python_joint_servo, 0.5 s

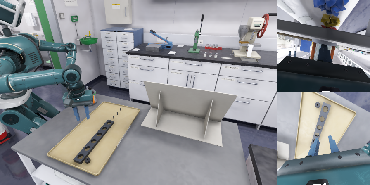R joints 88 91 -84 83 -90 94 -88, 357 -600 166, 0 1 -100, -98 18 0, 31. L joints 82 -3 -133 103 -19 -54 -59, 376 -175 25, 53 -75 -39, 82 57 1, 0. Torso joints 379. Base. Camera 387 -1202 592, 33 81 -49, 92 -38 -2
right.servo_j([1.534, 1.585, -1.474, 1.444, -1.573, 1.636, -1.534])
right.gripper.move(0.031)
left.servo_j([1.432, -0.060, -2.320, 1.793, -0.325, -0.947, -1.024])
left.gripper.move(0.000)
torso.move(0.379)
base.move(0.000, 0.000, 0.000)

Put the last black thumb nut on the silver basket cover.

right.servo_j([1.415, 1.490, -1.510, 0.956, -1.530, 1.490, -2.477])
left.servo_j([1.428, -0.068, -2.330, 1.777, -0.298, -0.923, -1.027])
